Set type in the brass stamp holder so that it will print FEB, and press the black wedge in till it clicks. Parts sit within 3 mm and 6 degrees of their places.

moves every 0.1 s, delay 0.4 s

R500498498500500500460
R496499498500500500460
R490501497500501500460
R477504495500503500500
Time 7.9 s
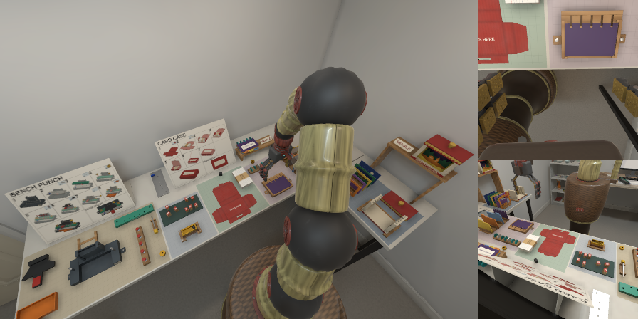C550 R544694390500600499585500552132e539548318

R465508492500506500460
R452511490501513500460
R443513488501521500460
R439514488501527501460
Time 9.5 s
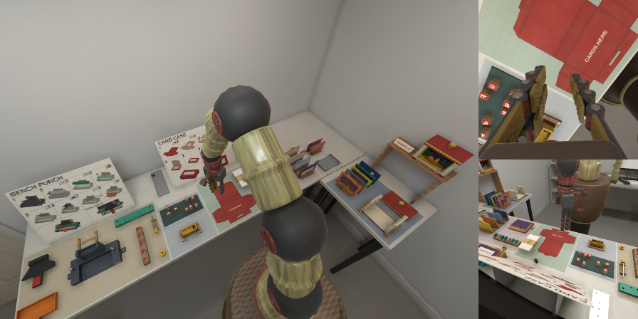C550 R471714376501600500585499448032e503559323

R457528492500517502500
R470523495500509501500
R481516497500504501500
R491507499
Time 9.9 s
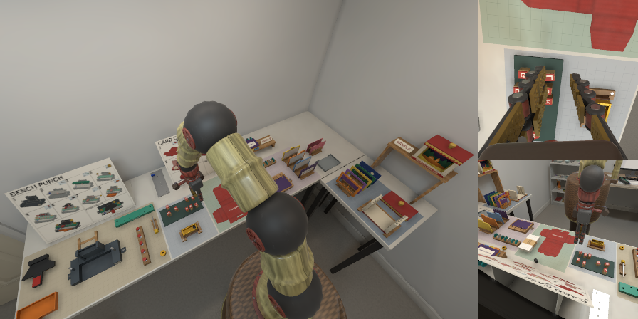C550 R446724372501600500558500418032e487567324

hold
hold
R501498500
hold
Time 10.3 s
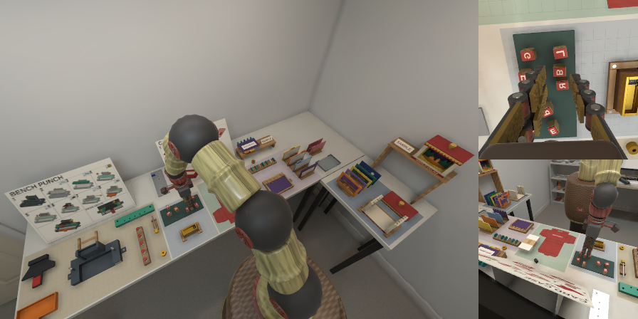C550 R435733369501600500547499412032e477577325

hold
R502497500
hold
hold
hold
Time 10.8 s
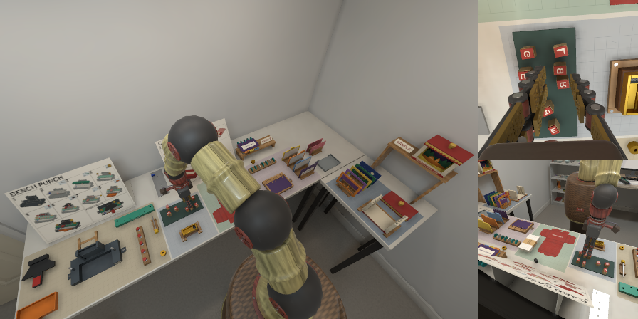C550 R434733369500600500547500412032e476578326

R501499499
R501502499
R502506499
R504511500
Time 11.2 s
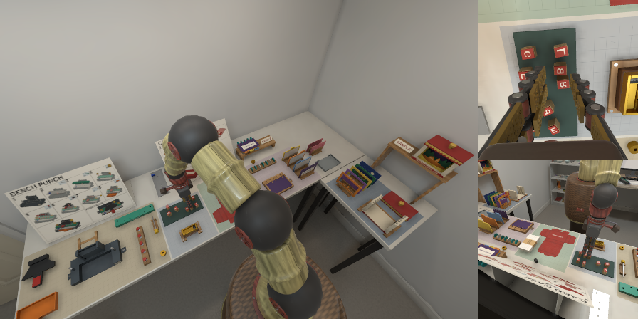C550 R434733370500600500547500412032e477577325

R504514500500501501500
R503514500
R502512499
R501509500
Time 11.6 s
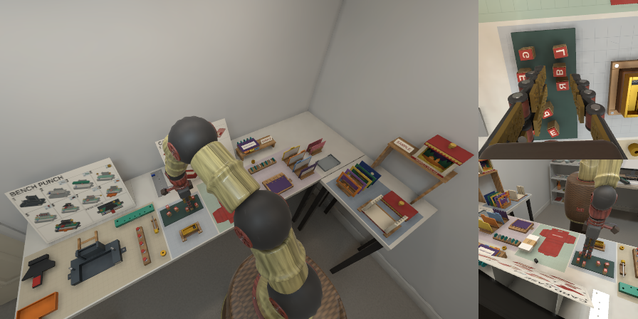C550 R435735369500600500547500412032e476578326

R501506499500500500497
R502503499
hold
R502498499
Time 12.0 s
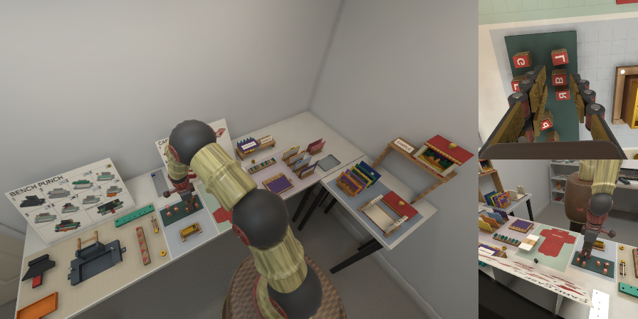C550 R435741369500600500547500411032e475582328

R501498499500500500484
hold
hold
hold
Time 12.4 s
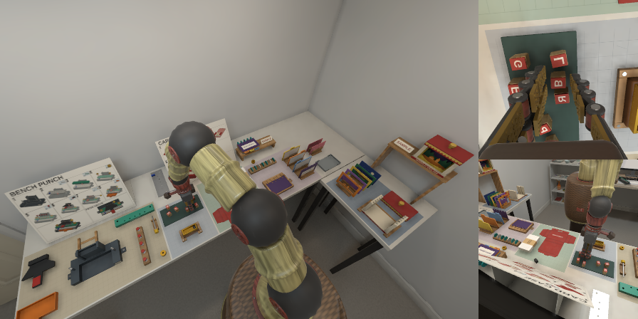C550 R436743369500600500547500411031e474584329

hold
R502498500501500500495
hold
hold
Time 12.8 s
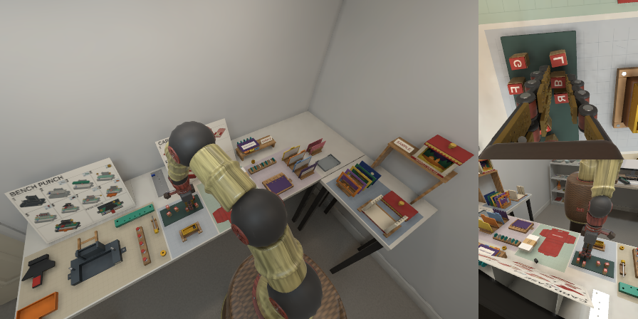C550 R435743369500600499547499411019e474584329

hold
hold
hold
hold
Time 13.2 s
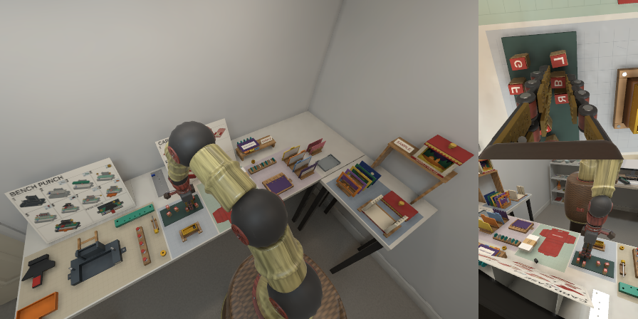C550 R436743369500600500547500411019e474584328

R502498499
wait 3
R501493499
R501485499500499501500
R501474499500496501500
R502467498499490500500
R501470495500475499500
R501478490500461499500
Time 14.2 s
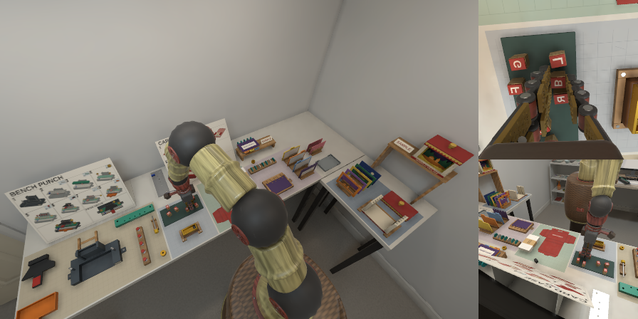C550 R436742369500600500547500411019e475583328

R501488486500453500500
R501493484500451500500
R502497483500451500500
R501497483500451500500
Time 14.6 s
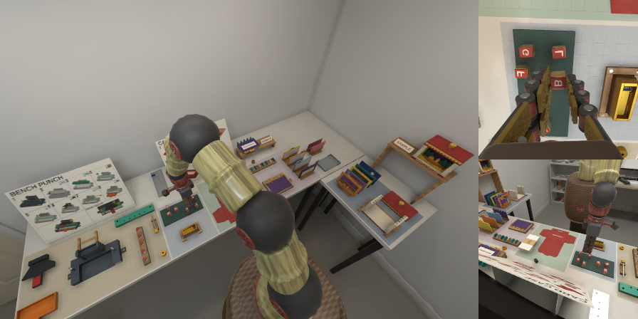C550 R436731368500600500561500421020e478575324

R501498482500450500500
R501498482500450500500
R502499483500451500500
R501498483500451500500
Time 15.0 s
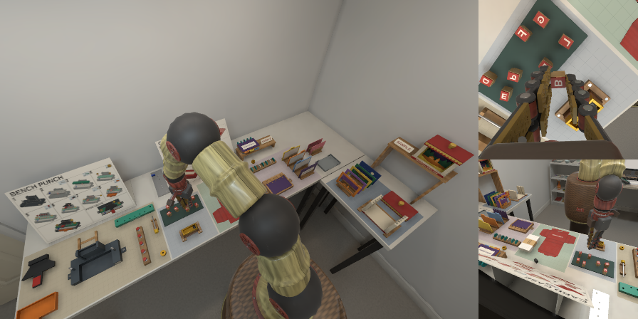C550 R436728362500600500598500478019e479571320

R501498483500451500500
R502498483500450500500
R502499483500450500500
R501499482500451500500
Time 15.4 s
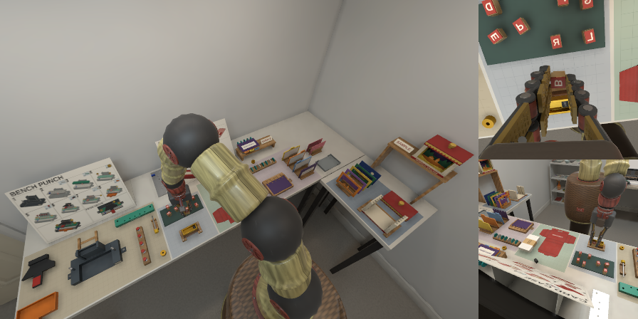C550 R436728355499600500588501547019e478570317

R501498482500451500500
R501498482500451500500
R501499479500455501500
R502501477500462500500
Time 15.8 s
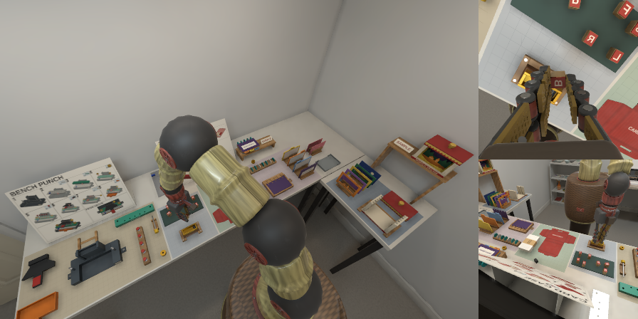C550 R436728348499600500535501594019e478568313

R502505482500477500500
R501508491
R501507498
R501504500
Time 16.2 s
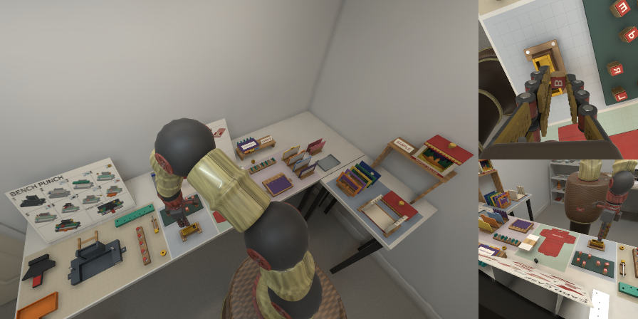C550 R436728340499600499468501595019e477567309

hold
hold
hold
R500502499501500500500
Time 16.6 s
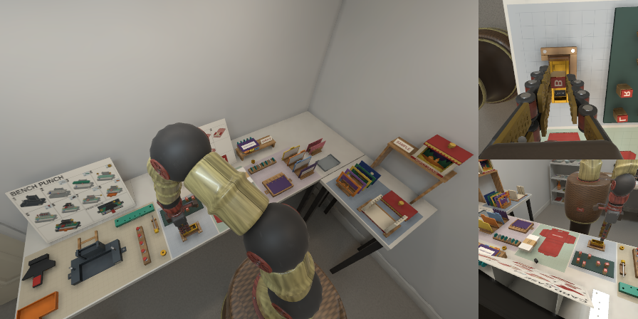C550 R436731336500600499450501586019e475568308

R498506499
R499507498
R500505499
R501503499
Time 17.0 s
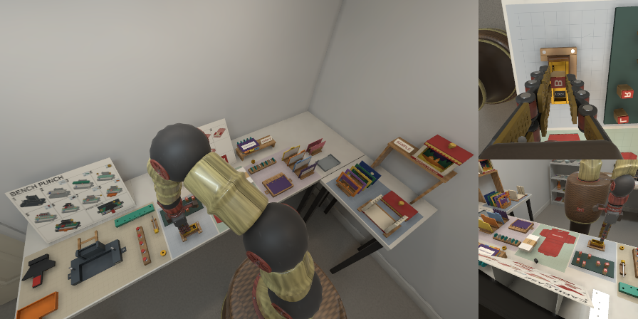C550 R436732336500600499450501587019e475569308

R501503499
R500503499
R500504499
R501504499
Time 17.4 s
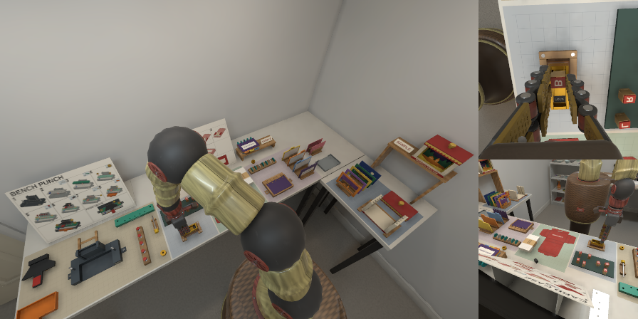C550 R435735335500600500450500586019e473571308

R501502500
Re493503503
hold
hold
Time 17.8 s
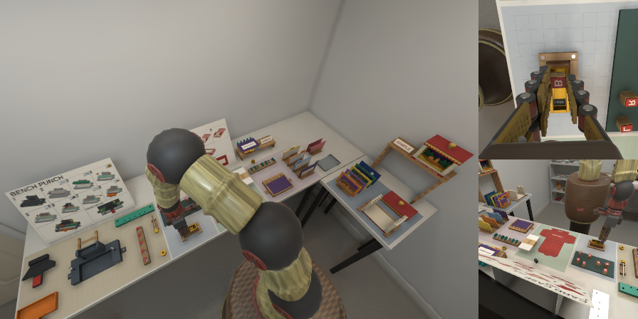C550 R435737335500600500450500587019e472572309

hold
R501499499500500500513
hold
hold
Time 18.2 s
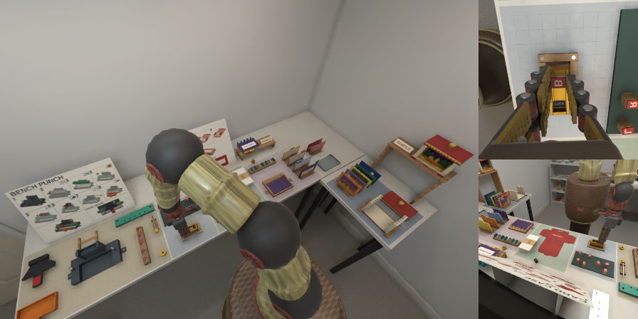C550 R435738335500600500450500587019e471573310

hold
R502498500
hold
hold
hold
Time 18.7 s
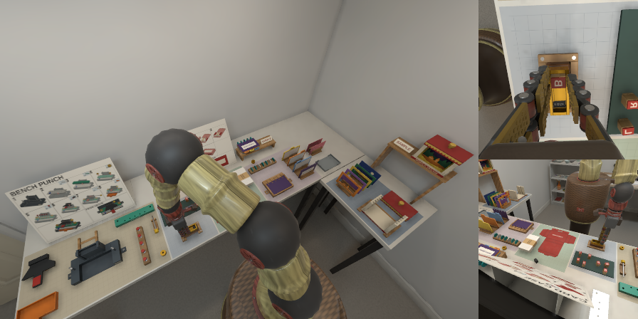C550 R435738335500600500450500586025e471573310

R501493499
R499487501500502500500
R492481508500509500497
R483481517500519500500
R474488525500532500500
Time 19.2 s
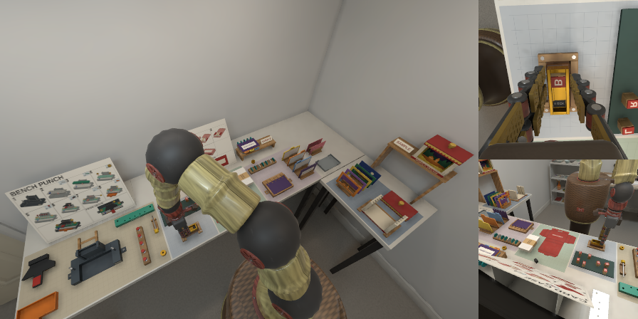C550 R435738335500600500450500587032e471573310

R469497530500543500500
R467501532500548500500
R467502532500548501500
R470504529501545501500
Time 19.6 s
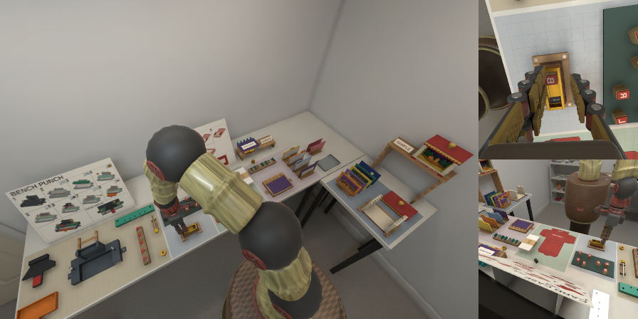C550 R431732339500600500462500592032e472570309

R474506526501540501500
R481506519501526501500
R488504512500512501500
R495501505
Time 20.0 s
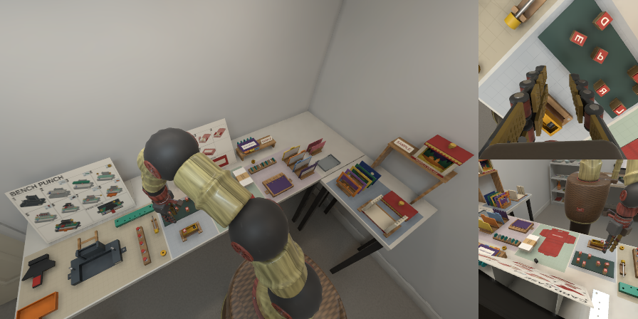C550 R417732351501600499525500597029e467577314

hold
R501498499501500501500
hold
hold
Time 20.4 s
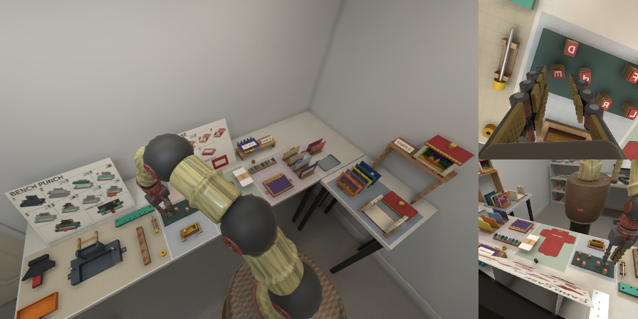C550 R409735359501600500561500579029e463585318

R501503500
R501508500
R502512499
R501512499
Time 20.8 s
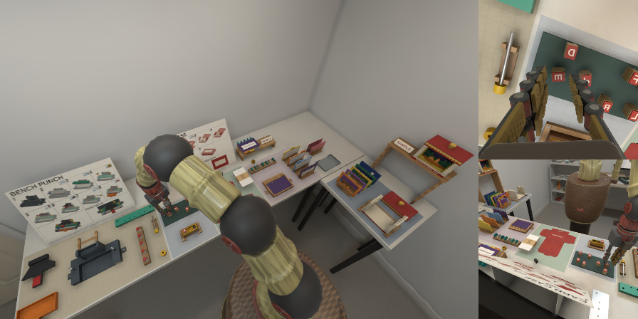C550 R408735360500600500562500579029e463585319

R501510499
R501508500
R502504500
hold
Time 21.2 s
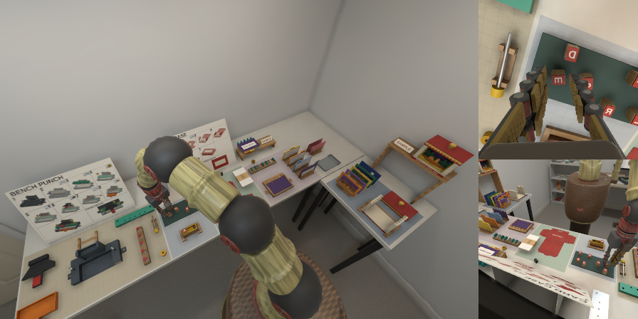C550 R408739360500600500561500579029e462588320

hold
R501498499500500500486
R501498499
hold
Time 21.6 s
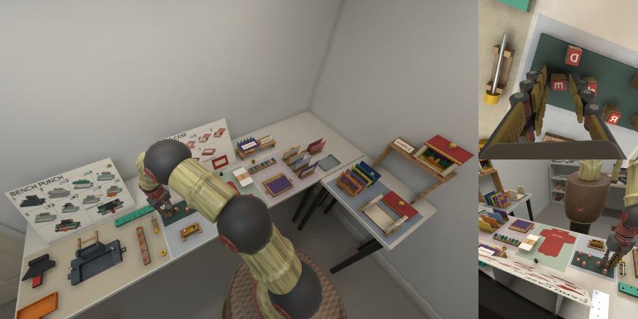C550 R408743360500600500561500579029e461591320

hold
hold
hold
hold
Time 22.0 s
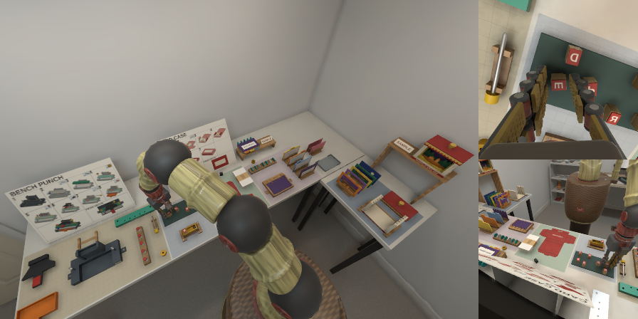C550 R408743360500600500561500579029e460591320

hold
hold
hold
R501493500
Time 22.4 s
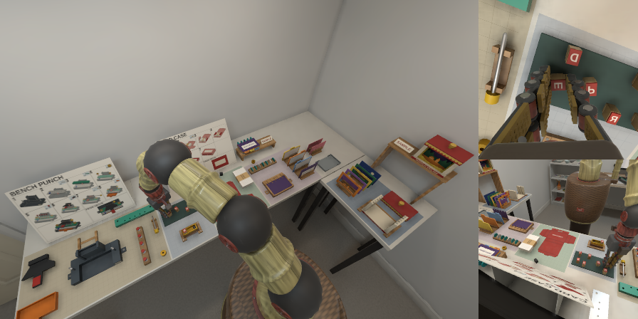C550 R408743360500600500561500579020e461591320

R502485500
R502473499500502500500
R504466497500507500500
R511468493500521500500
R519477488500536499500
R525489484500545498500
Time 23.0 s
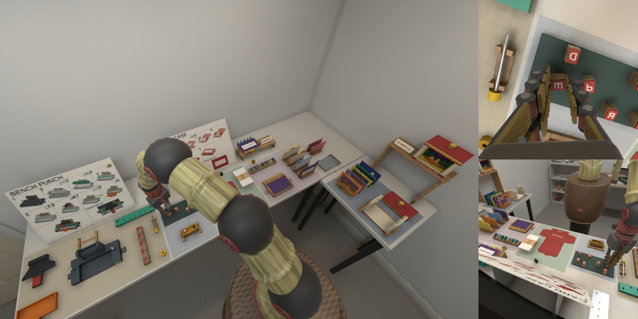C550 R408739360500600500562500579019e462589320

R525495483500547498500
R526499483500547498500
R526499483500548498500
R527498483499548498500
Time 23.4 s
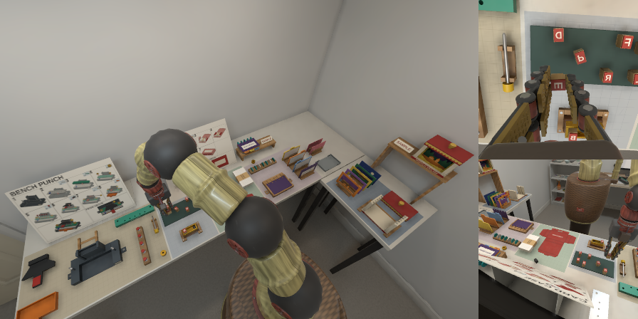C550 R413729356501600501586499551019e466579316

R527498483499548499500
R527499482499548499500
R527499482499547498500
R527501482498540498500
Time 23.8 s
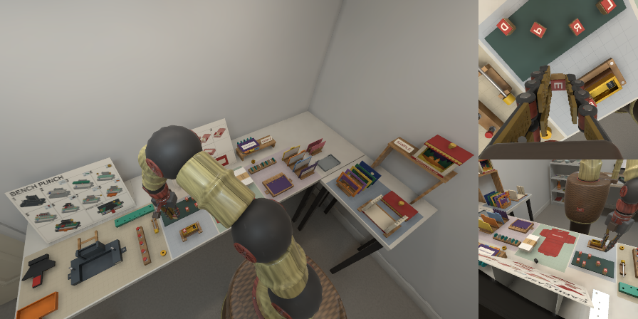C550 R423728349504600500599496485019e470574313

R526504483498531499500
R517507489499518500500
R508510495
R502508499
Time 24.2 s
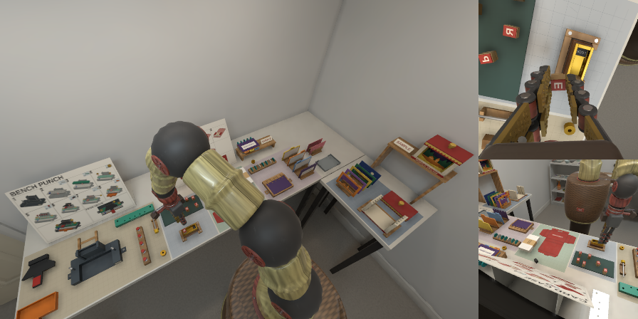C550 R434729342504600496568494427019e474570311

R501504499
hold
R502498499
hold
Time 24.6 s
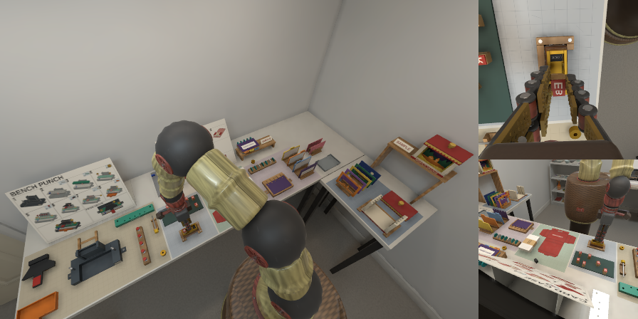C550 R439732339504600493550493414019e476570312

hold
R500500499
R498502498
R499503498
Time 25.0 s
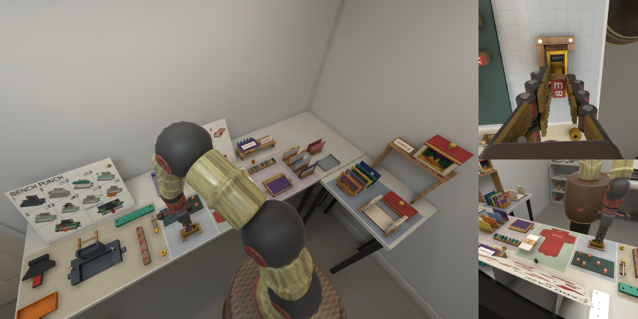C550 R439733338503600494551493414019e475571312

R500503499
R501503499
R501503499
R501504499502500501500
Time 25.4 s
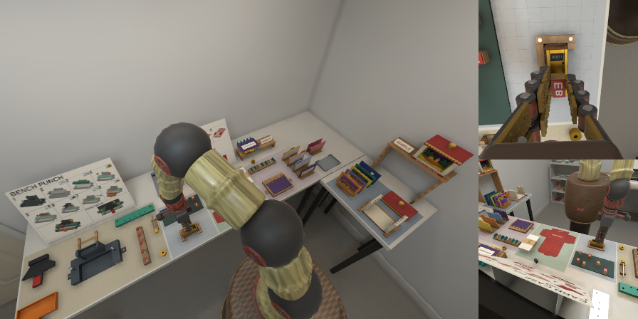C550 R439734338504600494551493414019e475571312

R500504499503500502500
R501503498503500502500
R501501498502500502500
hold
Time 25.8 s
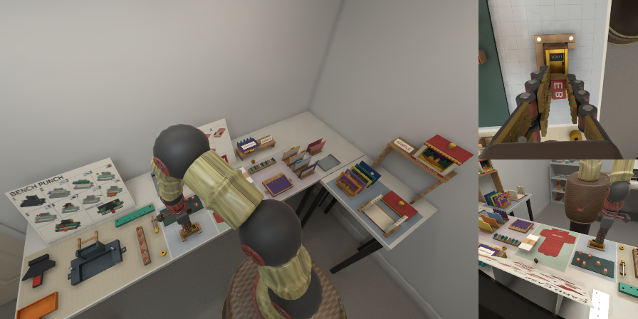C550 R438736338504600494551493414019e474573313

hold
R502499500500500500512
hold
hold
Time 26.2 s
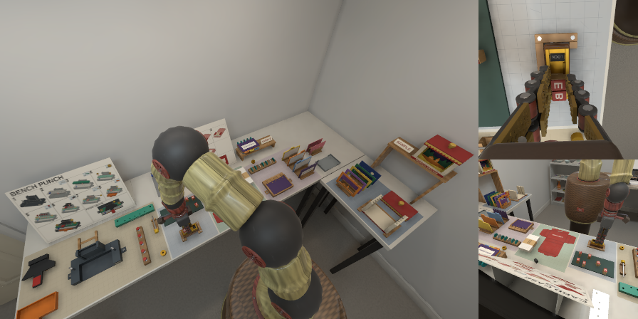C550 R438738337501600498551497414019e473573312

hold
hold
hold
hold
hold
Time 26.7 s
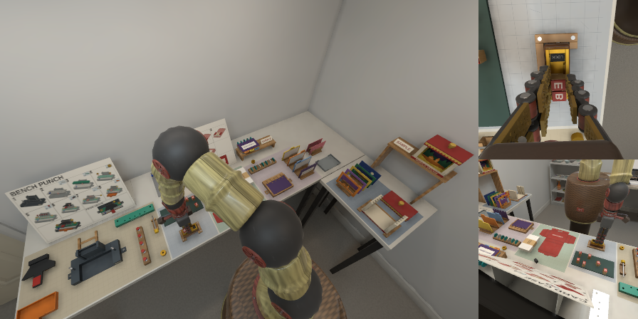C550 R438738337501600498551498414020e473573312

R501492500
R500486502
R498481513
R495482527
R491488544501500500500
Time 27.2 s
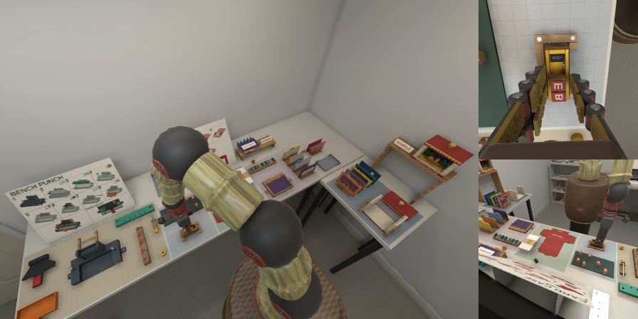C550 R439738337501600498551497414031e473573312

R489496555501500500500
R488501561
R488503561501500501500
R490505553502500501500
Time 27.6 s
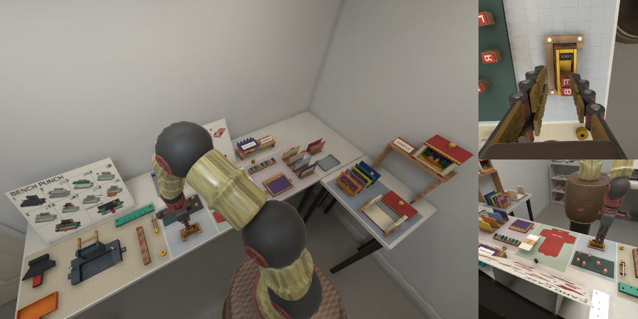C550 R437732343501600498551498414032e476570313

R492506544
R495505529
R496503518
R499501507
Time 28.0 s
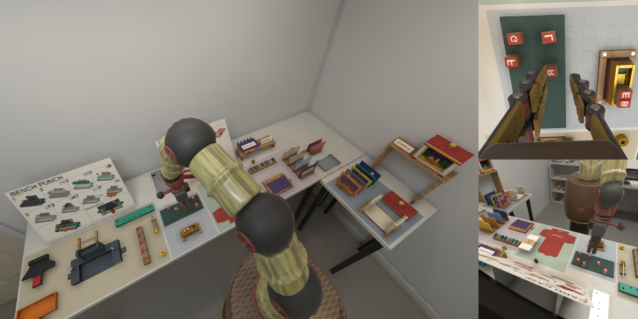C550 R432732366501600498551498414032e476578324

hold
hold
hold
R501503500501501500500
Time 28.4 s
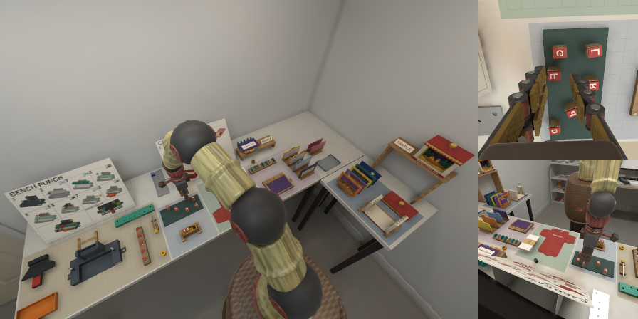C550 R429735380500600499551499414032e475585330

R501508500
R502512500500501500500
R501512500
R501511500
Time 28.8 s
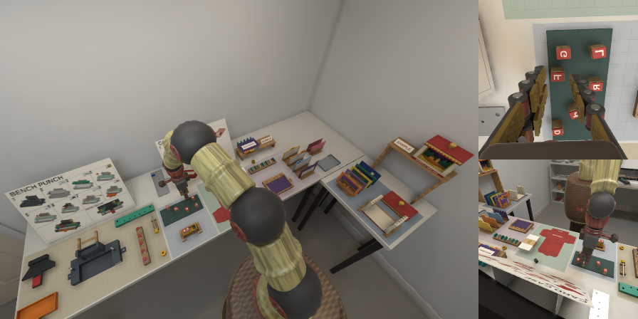C550 R428735381500600500551500414032e475585331

R501508499
R502503500
R502500499
hold
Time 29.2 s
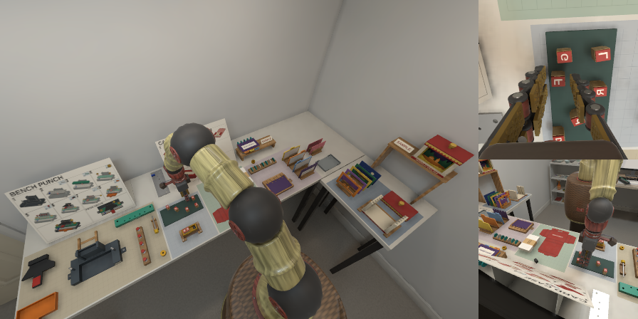C550 R428740381500600500549500413032e473589332

R501498499500501500484
R501498500
hold
hold
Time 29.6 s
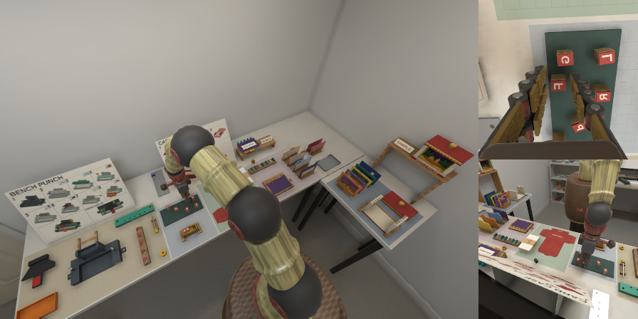C550 R428743381500600500549500413032e473590333

hold
hold
hold
R501498499500500501495
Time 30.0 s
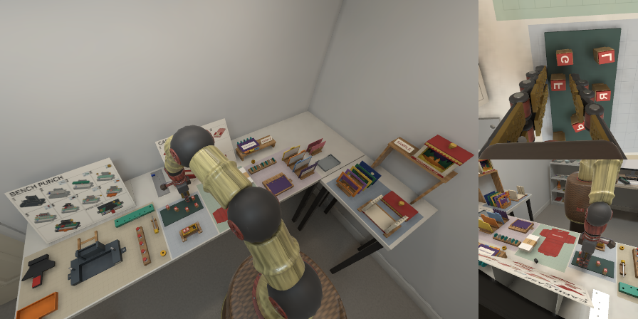C550 R428743381500600500549500413027e473590333

hold
hold
hold
hold
